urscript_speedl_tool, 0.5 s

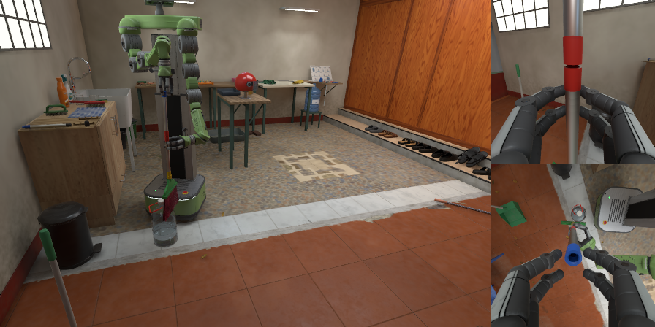R -442 250 1603, 0 100 0, 1 0 100, 31, tips 18 -24 147, 18 23 147, -18 23 147, -18 -23 146. L -470 562 1605, -78 0 -62, -62 0 78, 13, tips 18 13 146, 18 -16 145, -18 -15 146, -18 14 146. Base. Camera 1347, 1 39 92, 100 -2 0

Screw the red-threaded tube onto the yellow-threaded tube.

speedl(in_tool([0.017, 0.031, -0.001, 0.00, 0.00, -2.11]), a=5) # right
rq_move(191) # right
set_thumb([0.000, 0.000, 0.000]) # right
set_index([0.000, 0.000, 0.000]) # right
set_middle([0.000, 0.000, 0.000]) # right
set_ring([0.000, 0.000, 0.000]) # right
speedl(in_tool([0.000, 0.000, 0.000, 0.00, 0.00, 0.00]), a=5) # left
rq_move(254) # left
set_thumb([0.000, 0.000, 0.000]) # left
set_index([0.000, 0.000, 0.000]) # left
set_middle([0.000, 0.000, 0.000]) # left
set_ring([0.000, 0.000, 0.000]) # left
set_base([0.000, 0.000, 0.000])
